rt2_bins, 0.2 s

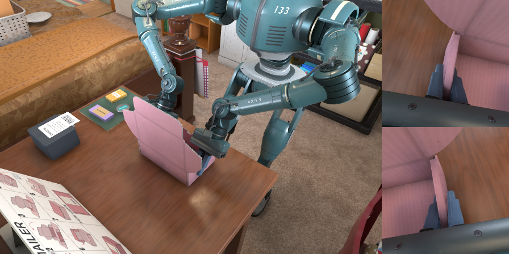R 557 -112 27, 58 2 -81, 5 -100 1, 9. L 549 98 32, 59 2 -81, 5 -100 0, 9. Base. Camera 969 447 724, -54 -49 -68, -67 74 0

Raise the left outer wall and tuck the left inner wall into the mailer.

0 128 128 128 128 128 128 245 128 128 128 128 129 128 244 128 128 128
